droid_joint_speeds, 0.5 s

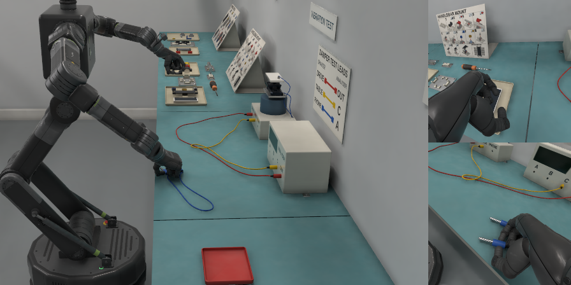R joints 33 81 -73 84 146 -31 -57, 354 -435 -4, -13 35 -93, 95 32 -1, 2, tips 18 33 106, 19 58 107, 6 43 73, -10 41 65, -21 40 59. L joints 31 74 -44 131 34 -71 102, 419 304 162, 22 -30 -93, -80 -60 0, 14, tips 17 -26 106, 17 -68 108, 6 -43 74, -10 -40 66, -21 -39 59. Torso joints 343. Base. Camera 325 -2181 823, 10 92 -37, 99 -10 2

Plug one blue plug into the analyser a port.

[0.05, 0.10, 0.02, 0.11, -0.08, -0.02, 0.13, 1.00, 0.001, -0.003, 0.002, 0.000, 0.002, 0.003, 0.000, 0.000, -0.008, 0.000, 0.000, -0.007, 0.001, 0.002, -0.004, 0.00, 0.00, 0.00, 0.00, 0.00, 0.00, 0.00, 0.85, 0.000, 0.000, 0.000, 0.000, 0.000, 0.000, 0.000, 0.000, 0.000, 0.000, 0.000, 0.000, 0.000, 0.000, 0.000, 0.000, 0.000, 0.000, 0.000]
